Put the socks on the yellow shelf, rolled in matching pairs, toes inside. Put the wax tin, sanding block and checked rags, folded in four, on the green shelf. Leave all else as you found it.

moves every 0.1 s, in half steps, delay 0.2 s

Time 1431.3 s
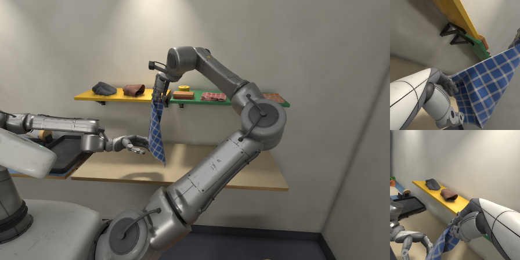C525 R462558449468594511473479594000t519554632i528559637m506547631r488551632e542548362 L447613445591523464465492407047t513481634i525418636m506417636r489417631e318570413

Rt503528484 L498490498478500506500
Rt503528484 L498490500476500505500
Rt503528484 L498490500476500505500
Rt503528484 L500490500476500507500
Rt503528484 L500490502476500507500
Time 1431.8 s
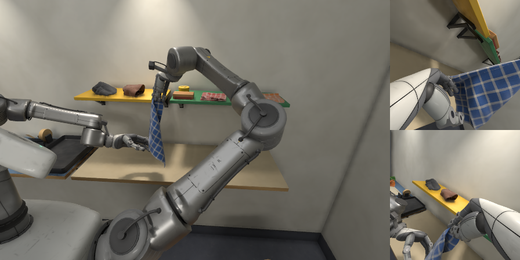C525 R462557448468594511473479594000t519554632i528559637m506547631r488551632e542548362 L447611445590519460466471411047t513481634i525418636m506417636r489417631e327553409

Rt503528484 L500490500476498505500
Rt503528484 L500492498476496505500
Rt503528484 L505492497476496505500
Rt503528484 L511492498477496503500
Rt503528484 L517492497479494502500
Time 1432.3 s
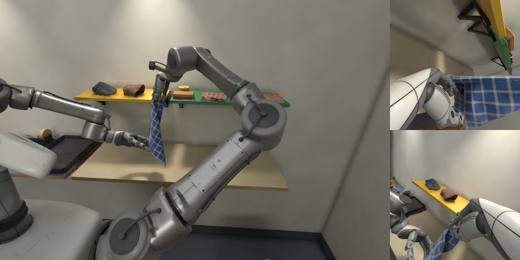C525 R462558449468594511473479594000t519554632i528559637m506547631r488551632e542548362 L448609446590514458469450419047t513481634i525418636m506417636r489417631e338541404

Rt503528484 L517494497487494501500
Rt503528484 L515496495496496499500
Rt503528484 L518498494498496498500
Rt503528484 L520498494500494498500
Rt503528484 L520498494500494500500
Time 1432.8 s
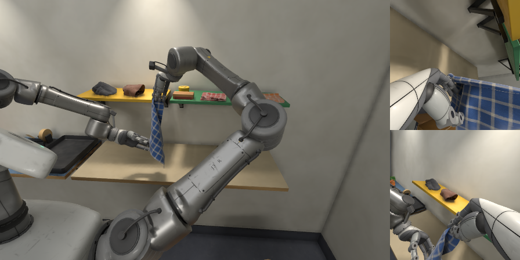C525 R462558448468594512473479594000t519554632i528559637m506547631r488551632e542548362 L453608446591509460473440425047t513481634i525418636m506417636r489417631e344539404

Rt503528484 L520498492500494500500
Rt503528484 L516498493
Rt503528484 L509498496500498498500
Rt503528484 L505498497
Rt503528484
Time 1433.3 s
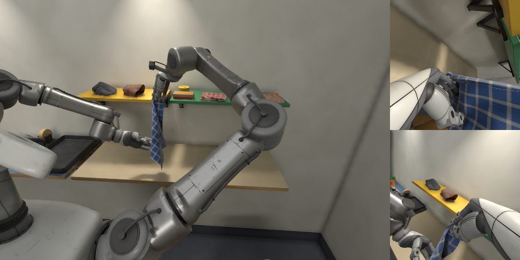C525 R462557448468594512473479594000t519554632i528559637m506547631r488551632e542548362 L458608445593509464476440424047t513481634i525418636m506417636r489417631e346539404

Rt503528484
Rt503528484
Rt503528484
Rt503528484
Rt503528484
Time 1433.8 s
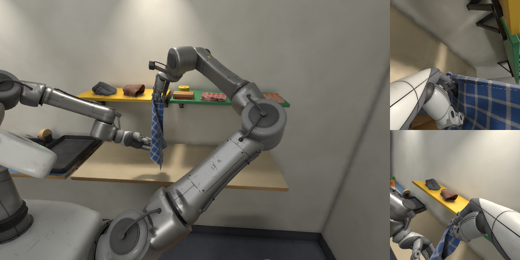C525 R462557448468594512473479594000t519554632i528559637m506547631r488551632e542548362 L459608445593508464476440424047t513481634i525418636m506417636r489417631e346540405

Rt503528484
Rt503528484
Rt503528484
Rt503528484
Rt503528484
Rt503528484
Rt503528484 L498496500504500499500
Rt503528484 L498494500511502498500
Rt503528484 L500492500515504497500
Rt503528484 L500492500517504495500
Rt503528484 L500490500519504496500
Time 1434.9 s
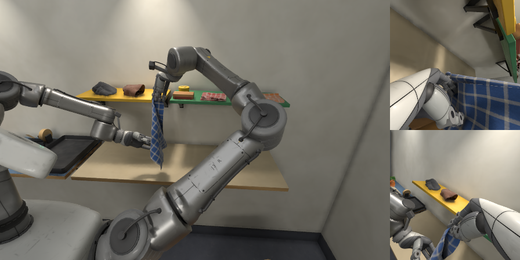C525 R462557448468594512473479594000t519554632i528559637m506547631r488551632e542548362 L459607445593510464474445420047t513481634i525418636m506417636r489417631e344542406

Rt503528484 L500490500519504496500
Rt503528484 L500490500519504496500
Rt503528484 L498492500519504496500
Rt503528484 L498492498521504496500
Rt503528484 L498490498522504494500
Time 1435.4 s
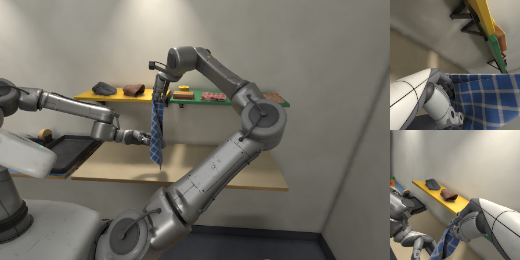C525 R462557448468594512473479594000t519554632i528559637m506547631r488551632e542548362 L459605445592513462470459414047t513481634i525418636m506417636r489417631e339547409

Rt503528484 L496490497522504494500
Rt503528484 L496492499521504496500
Rt503528484 L496490497521504496500
Rt503528484 L498490498522504494500
Rt503528484 L498492498520504494500
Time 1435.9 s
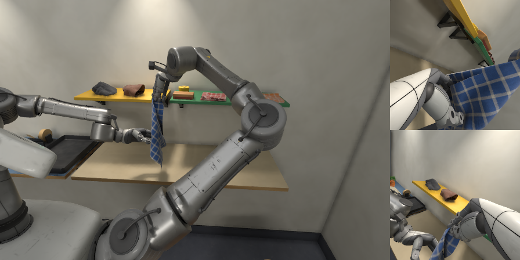C525 R462557448468594512473479594000t519554632i528559637m506547631r488551632e542548362 L459603445591518462465480408047t513481634i525418636m506417636r489417631e331557413

Rt503528484 L496494497515502495500
Rt503528484 L496494497513502497500
Rt503528484 L496496497509502498500
Rt503528484
Rt503528484
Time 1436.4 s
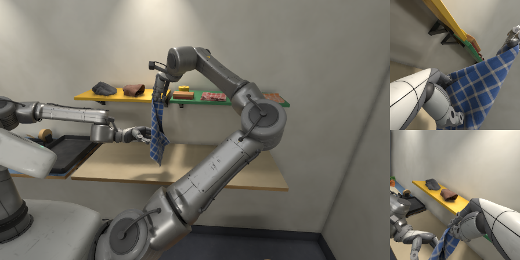C525 R462558448468594511473479594000t519554632i528559637m506547631r488551632e542548362 L459602445590521462462494408047t513481634i525418636m506417636r489417631e327564415

Rt503528484
Rt503528484
Rt503528484 L498496498502500500500
Rt503528484
Rt503528484 L498498498
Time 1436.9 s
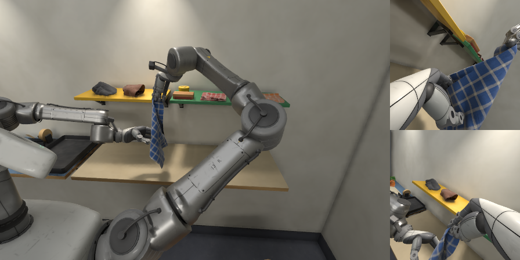C525 R462558448468594512473479594000t519554632i528559637m506547631r488551632e542548362 L459602445590521462462495408047t513481634i525418636m506417636r489417631e327564415

Rt503528484
Rt503528484
Rt503528484
Rt503528484
Rt503528484
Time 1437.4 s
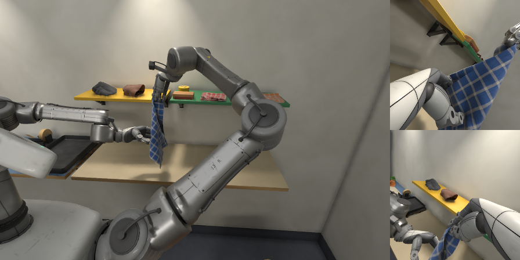C525 R462558449468594511473479594000t519554632i528559637m506547631r488551632e542548362 L459602445590521462462495408047t513481634i525418636m506417636r489417631e327564415

Rt503528484
Rt503528484
Rt503528484
Rt503528484
Rt503528484
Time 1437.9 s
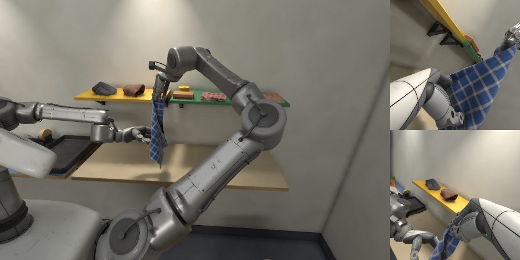C525 R462558448468594511473479594000t519554632i528559637m506547631r488551632e542548362 L459602445590521462462495408047t513481634i525418636m506417636r489417631e327564415

Rt503528484 L496498499
Rt503528484 L492498498500502500500
Rt503528484 L486496499502504500500
Rt503528484 L482494498504508501500
Rt503528484 L480494498506510499500
Rt503528484 L478496499506510501500
Rt503528484 L478496499506508501500
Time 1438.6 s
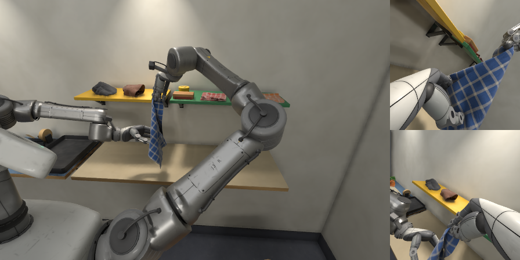C525 R462557448468594512473479594000t519554632i528559637m506547631r488551632e542548362 L456601445588522458458497409047t513481634i525418636m506417636r489417631e326561413

Rt503528484 L482494498504506501500
Rt503528484 L486496499504504501500
Rt503528484
Rt503528484
Rt503528484
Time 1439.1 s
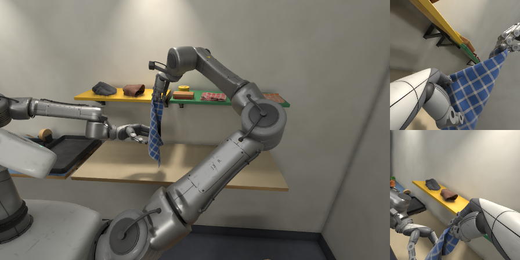C525 R462557448468594512473479594000t519554632i528559637m506547631r488551632e542548362 L452601446586525455453500412047t513481634i525418636m506417636r489417631e325559412

Rt503528484
Rt503528484
Rt503528484
Rt503528484 L498498498500502498500t500498501i500503500m500503500r500502500
Rt503528484 L498498500t501494501i500507500m500506500r500506500
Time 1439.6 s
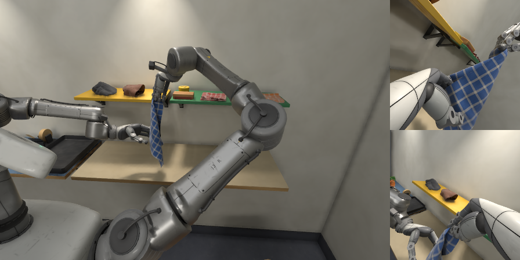C525 R462557448468594511473479594000t519554632i528559637m506547631r488551632e542548362 L452601446586525455453500412047t513481634i525418636m506417636r489417631e325559412

Rt503528484 L498498502500502500500t501491500i500510500m500509500r500509500
Rt503528484 Lt502489500i500511500m500511500r500511500
Rt503528484 L498496500t502489500i500506500m500511500r500511500
Rt503528484 Lt501496500i500506500m500506500r500505500
Rt503528484 L496496501502502502500t501496500i500504500m500504500r500504500
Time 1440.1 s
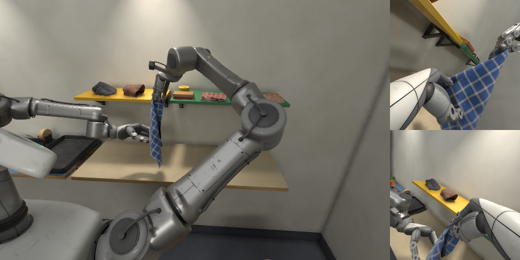C525 R462558448468594511473479594000t519554632i528559637m506547631r488551632e542548362 L452601446585524454452500412026t515471634i525429636m506428636r489428631e325559412

Rt503528484 L496498501t501492498i500506499m500503499r500504500
Rt503528484 L498498502500502500500t502480493i499511496m500507497r500507500
Rt503528484 L498498502500502500500t503474490i498515494m500509496r500506500
Rt503528484 L498498502t501485495i499509497m500505498r500504500
Rt503528484 L498496500t499496499i500503499m500501500
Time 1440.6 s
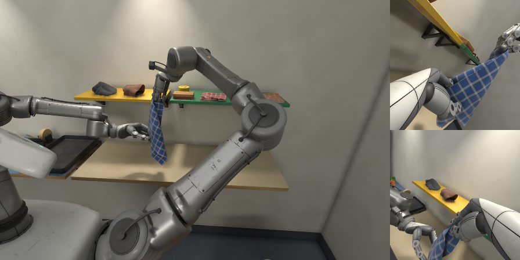C525 R462558448468594512473479594000t519554632i528559637m506547631r488551632e542548362 L452601447584525452451500413000t518454630i524440633m506439633r489438631e327557411

Rt503528484 L498498500500502500500t499499500i500502500m500499501r500502500
Rt503528484 Lt499502501i500502500r500502500
Rt503528484 Lt498504501i500501500m500499501
Rt503528484 Lt499505502i500500501r500502500
Rt503528484 Lt499505502i500499501
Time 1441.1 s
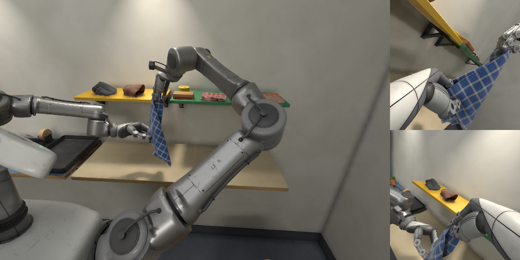C525 R462558449468594511473479594000t519554632i528559637m506547631r488551632e542548362 L452601447584526451450500414000t518455632i525440634m506439634r489441631e327557411

Rt503528484 Li500498501
Rt503528484 Lt499506501i500495500m500496501r500492500
Rt503528484 Lt499505501
Rt503528484
Rt503528484
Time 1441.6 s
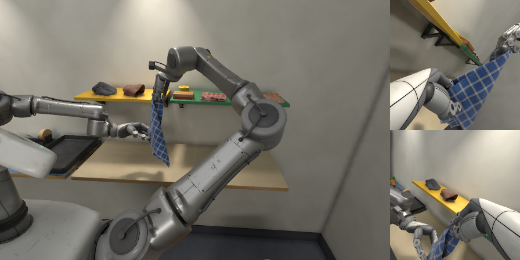C525 R462558448468594512473479594000t519554632i528559637m506547631r488551632e542548362 L452601447584526451450500414009t517462634i525437635m506437635r489438631e327557411

Rt503528484
Rt503528484
Rt503528484
Rt503528484
Rt503528484
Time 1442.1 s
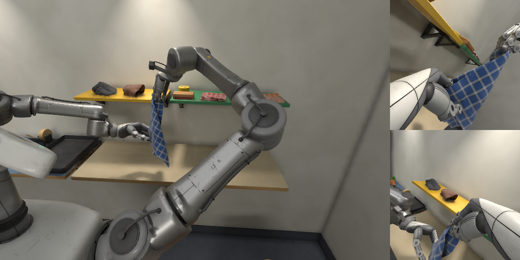C525 R462558448468594512473479594000t519554632i528559637m506547631r488551632e542548362 L452601447584526451450500414014t516465634i525434635m506434635r489434631e327557411

Rt503528484
Rt503528484
Rt503528484
Rt503528484
Rt503528484
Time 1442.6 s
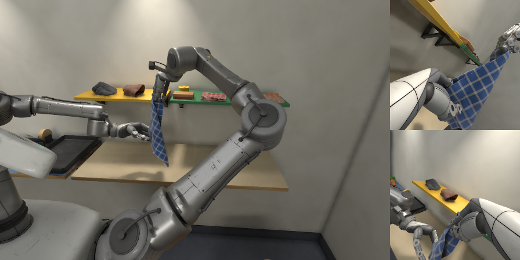C525 R462558448468594512473479594000t519554632i528559637m506547631r488551632e542548362 L452601447584526451450500414014t516465634i525434635m506434635r489434631e327557411

Rt503528484
Rt503528484 L494496499
Rt503528484 L489496502
Rt503528484 L485496503
Rt503528484 L483496505
Rt503528484 L480496506
Rt503528484 L478496508
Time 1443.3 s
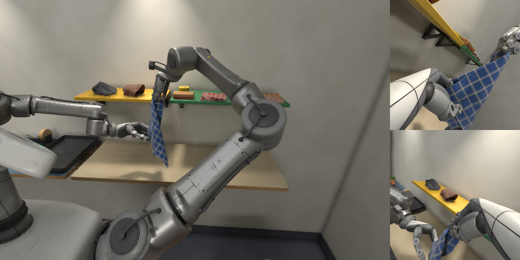C525 R462558448468594512473479594000t519554632i528559637m506547631r488551632e542548362 L450600448584526451450500414014t516465634i525434635m506434635r489434631e326556411

Rt503528484 L480496508
Rt503528484 L480496506
Rt503528484 L485496503
Rt503528484 L487496503
Rt503528484
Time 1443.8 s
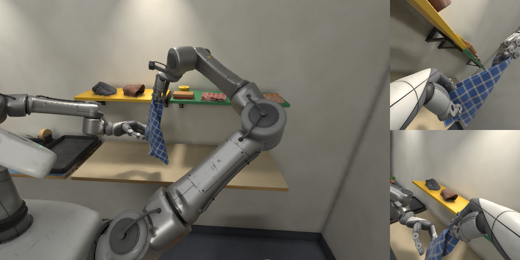C525 R462558449468594511473479594000t519554632i528559637m506547631r488551632e542548362 L445600450584526451450500414014t516465634i525434635m506434635r489434631e324555409

Rt503528484
Rt503528484
Rt503528484
Rt503528484
Rt503528484
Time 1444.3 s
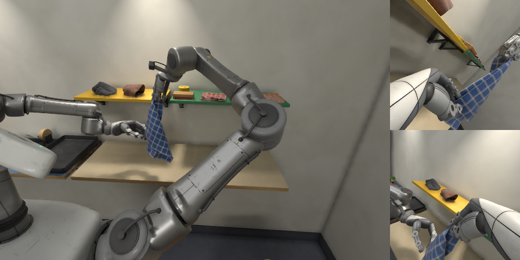C525 R462558448468594511473479594000t519554632i528559637m506547631r488551632e542548362 L444600451584526451450500414014t516465634i525434635m506434635r489434631e323555409

Rt503528484
Rt503528484
Rt503528484
Rt503528484
Rt503528484
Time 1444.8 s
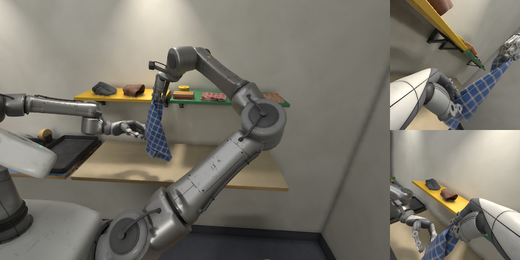C525 R462557448468594511473479594000t519554632i528559637m506547631r488551632e542548362 L444600451584526451450500414014t516465634i525434635m506434635r489434631e323555409

Rt503528484
Rt503528484
Rt503528484
Rt503528484
Rt503528484
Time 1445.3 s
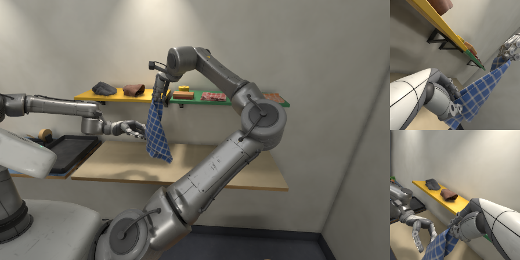C525 R462557448468594512473479594000t519554632i528559637m506547631r488551632e542548362 L444600451584526451450500414014t516465634i525434635m506434635r489434631e323555409

Rt503528484
Rt503528484
Rt503528484
Rt503528484
Rt503528484
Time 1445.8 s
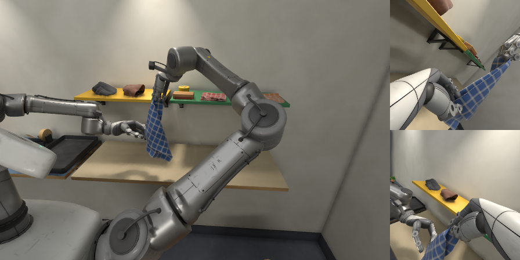C525 R462558448468594512473479594000t519554632i528559637m506547631r488551632e542548362 L444600451584526451450500414014t516465634i525434635m506434635r489434631e323555409

Rt503528484
Rt503528484
Rt503528484
Rt503528484
Rt503528484
